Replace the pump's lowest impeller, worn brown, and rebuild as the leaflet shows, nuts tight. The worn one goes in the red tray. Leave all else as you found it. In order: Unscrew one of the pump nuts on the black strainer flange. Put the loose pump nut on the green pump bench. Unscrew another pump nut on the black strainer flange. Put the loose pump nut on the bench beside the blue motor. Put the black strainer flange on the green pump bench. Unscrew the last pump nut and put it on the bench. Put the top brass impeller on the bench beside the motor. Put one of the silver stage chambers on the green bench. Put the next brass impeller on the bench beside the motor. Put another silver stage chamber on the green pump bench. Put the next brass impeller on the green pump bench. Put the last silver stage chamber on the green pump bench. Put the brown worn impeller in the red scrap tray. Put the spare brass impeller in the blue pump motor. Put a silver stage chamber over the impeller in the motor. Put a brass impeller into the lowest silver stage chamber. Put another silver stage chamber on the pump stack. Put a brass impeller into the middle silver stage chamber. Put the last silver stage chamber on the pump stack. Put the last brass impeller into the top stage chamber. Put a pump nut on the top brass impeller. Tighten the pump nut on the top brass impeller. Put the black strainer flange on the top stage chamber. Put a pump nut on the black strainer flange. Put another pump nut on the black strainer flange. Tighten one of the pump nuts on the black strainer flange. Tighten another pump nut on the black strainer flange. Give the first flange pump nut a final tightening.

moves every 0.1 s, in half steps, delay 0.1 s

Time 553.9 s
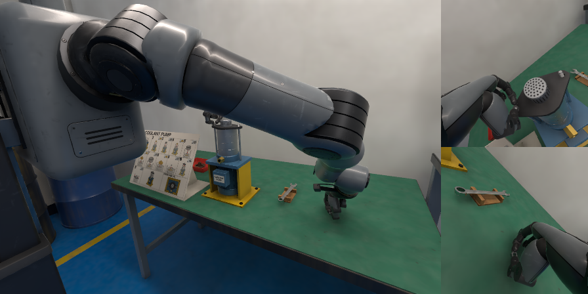C516 R589615408500600500528500596001t518533607i525557608m506545564r486543556e539517327 L490537469500600500432500426000t516466608i525443609m506456566r487459559e389462467

L503500502500592500500e467480492
L503500502501574498500
L503500502500566500500m500499499r500498499
L503500502500552500500t501495498i499505498m500499500r500499500
L503500502499528497500t500499500i500501500m500500501r500501500e506494499
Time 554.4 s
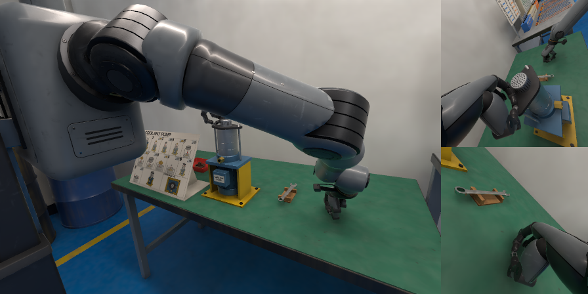C516 R589615408500600500528500596001t518533607i525557608m506545564r486543556e539517327 L491537469499600500400499493000t516466608i525443609m506456563r486458556e381459465

L501500503498498499500t500501500i500499500m500501501r500501501
L500502500499466502500t500502500i500498500e492508502
L500502500500444500500t500503500i500497500e482536510
L499500502501434498500i500496500m500500503r500501503e486554515
L498500503500420500500m500500505r500501504
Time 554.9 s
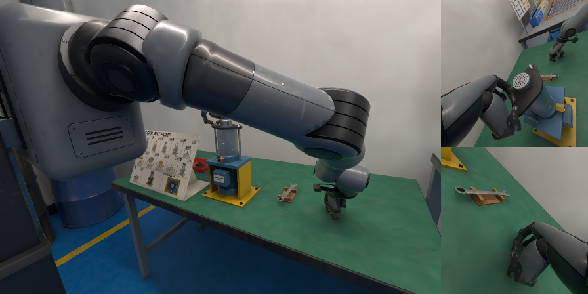C516 R589615408500600500528500596001t518533607i525557608m506545564r486543556e539517327 L490537469500600500404500471003t516468608i525441610m506457564r487458557e380461466

L498502499500402500500m500500506r500501506
L500500496500390500500t501500500m500500506r500500506
L500500496500386500500m500500505
L499500497500384500500r500500503e602498490
L500500496499384502500t500498500i500502500m500499502e609488480
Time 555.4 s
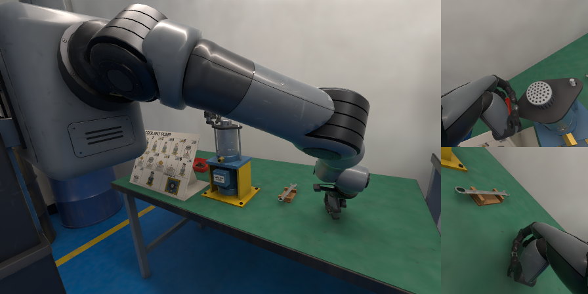C516 R589615408500600500528500596001t518533607i525557608m506545564r486543556e539517327 L490537469501600499469499405005t517469608i525438610m506457573r487459565e391468468

L500500496501384503500t500495500i499506500
L501500494500386504500e600496467
L500502493498420503500t500501500i499506499e570484470
Lt501500499i500502499
Rt500506498 Lt501498498i500505497m500500499r500500499
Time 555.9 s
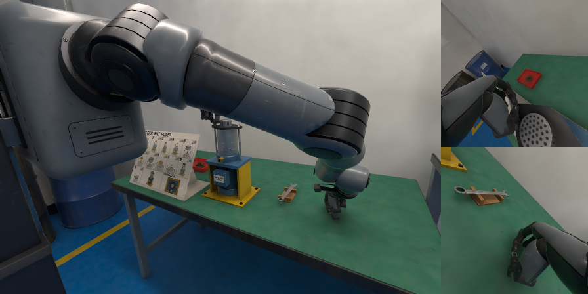C516 R590615408500600500528500596001t518533607i525557608m506545564r486543556e539516327 L490537468501600500555500417000t517466608i525442610m506456575r487460566e416466462

L499502497499504502500t501496498i500506496m500500497r500500497
L501502498499538502500t500494498i499507496
L502500501500582500500i499508496m500500497r500500497
L502502501500608500500t501493497m500500497r500500497
L501502503502614501500i499509495m500500497
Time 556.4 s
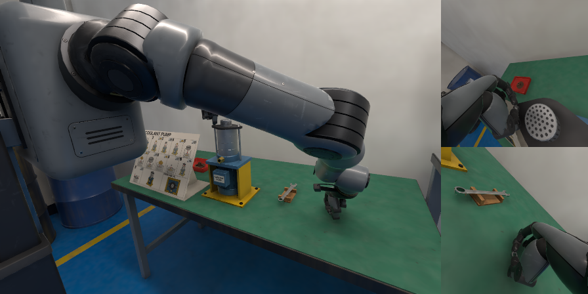C516 R589615408500600500528500596001t517533607i525557608m506545564r486543556e539517327 L490537469501600500519500402000t517466608i525443610m506456571r487460563e410465464

L501502503502614501500m500500497r500500497
L503502502499614502500m500500497r500500497e400498509
L503502502499614502500
L502502501500612500500t502492496m500500497r500499498
L502502501501600498500e454490495
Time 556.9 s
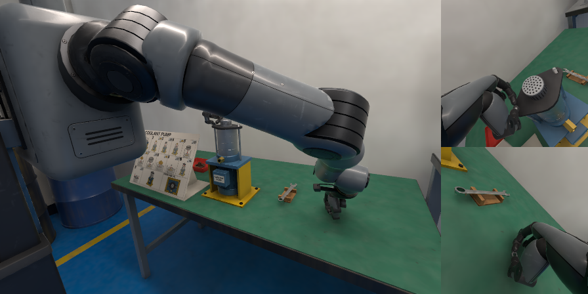C516 R589615408500600500528500596001t517533607i525557608m506545564r486543556e539517327 L490537469499600500423499436000t517466608i525443610m506456567r487460559e385465467

L502502501501584498500
L503502502500572500500m500499498r500499499
L503502502500558500500t501495498i500505497m500500499
L502500501498534499500t500499500i500501500m500500501r500501500
L502502501498502499500t500501500i500499500r500501501
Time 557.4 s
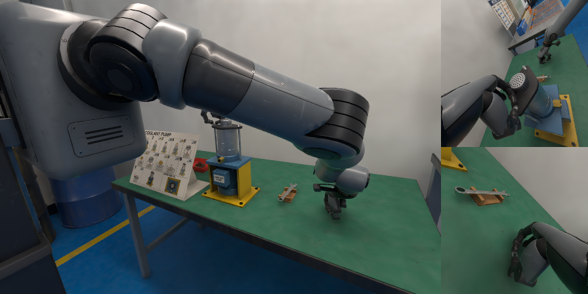C516 R589615408500600500528500596001t517533607i525557608m506545564r486543556e539517327 L491537469500600500400500499001t517466608i525443610m506455564r487458557e380462466

L499502502500466500500t500502500i500498500m500500501
L499500502500440500500t500503500i500497500e494510501
L500500500500430500500t500503500i500497500
L498502499500416500500t500501500i500496500m500501503r500500502
L498500499500400500500i500498500m500500505r500501505
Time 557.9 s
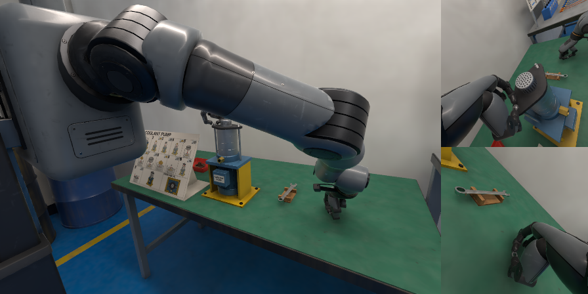C516 R589615408500600500528500596001t517533607i525557608m506545564r486543556e539517327 L490537469500600500410499457005t517469608i525440610m506456565r487459558e380464467

L499500497500390500500t500499500i500499499m500501507r500501506e569502502
L500500496500386500500m500500506r500500506
L500498496500384500500m500500504e601496489
L500500496499384502500t500498500i500502500m500500503
L500500496501384503500t500495500i499505500r500500501
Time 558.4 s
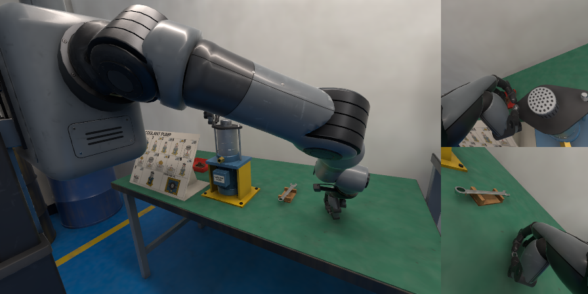C516 R589615408500600500528500596001t517533607i525557608m506545564r486543556e539517327 L489537469501600499493499400005t517469608i525439609m506456574r487459566e398465467

L501502494500388504500m500500501e597500468
L501502494499424502500t500501500i499505500e567486471
L502500497499468502500t501500499i500501499
Lt501498498i500504497m500500498r500500499
Lt501496498i500505497m500500497r500500497
